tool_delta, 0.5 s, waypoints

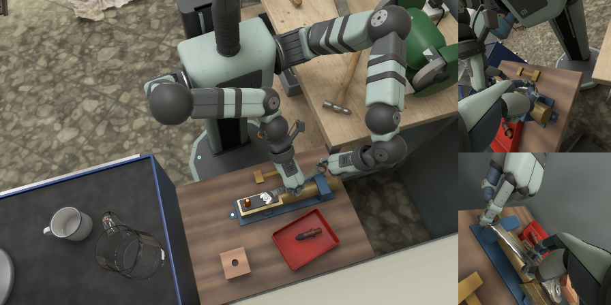R 124 857 284, 1 100 -4, 45 -4 -89, 14, tips 12 25 105, 19 51 105, 5 52 105, -8 36 48. L 258 849 321, 20 98 0, 97 -20 -13, 0, tips 28 -66 79, 28 -95 100, 5 -34 54, -8 -32 49. Base. Camera 937, -6 91 41, 100 6 0

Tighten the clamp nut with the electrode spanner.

R501498501500500493486t501509497i500498499m500499500r500499501 L530476495499500494500t500500500i484531505m500500500r500500500 B500500500
